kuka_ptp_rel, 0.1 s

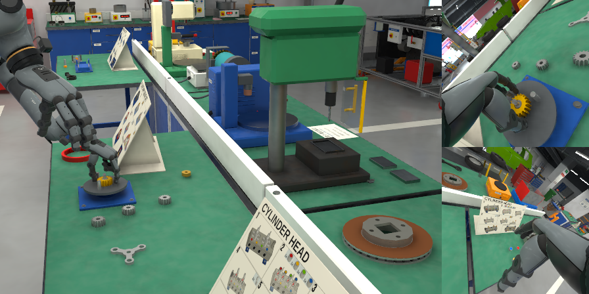R joints 84 104 -58 119 -97 87 -114, 480 -295 1255, 0 0 -100, 87 -50 0, 96, tips 17 -13 122, 29 106 123, 6 107 125, -18 107 121. L joints -30 86 -20 126 13 -28 66, 401 359 885, 0 -1 -100, -100 10 0, 37, tips 17 -9 124, 27 -83 125, 6 -43 73, -13 -40 65. Torso joints 743. Base. Camera 756 -1211 1559, 2 94 -34, 100 -2 -1

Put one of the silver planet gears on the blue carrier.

L: PTP_REL {A1 -2.43, A2 1.89, A3 2.96, A4 1.13, A5 0.85, A6 0.24, A7 0.92}
L: GRIP(34.5)
L: SET_thumb({thumb_x 0.0, thumb_y -1.8, thumb_z 0.0})
L: SET_index({index_x 0.2, index_y 1.5, index_z 0.0})
